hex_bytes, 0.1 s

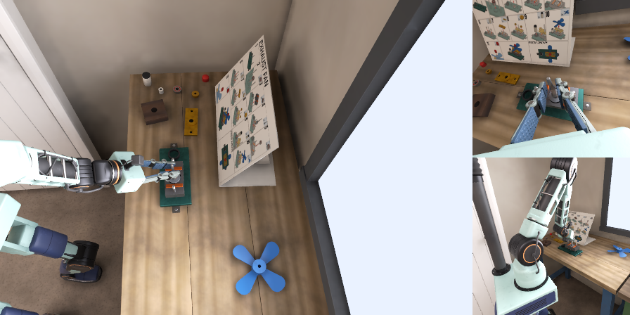R -121 941 456, 68 63 37, 48 0 -88, 22. Base. Camera 1058, 7 88 47, 100 -8 0

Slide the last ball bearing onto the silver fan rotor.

8B17EA775800800800D67800800800
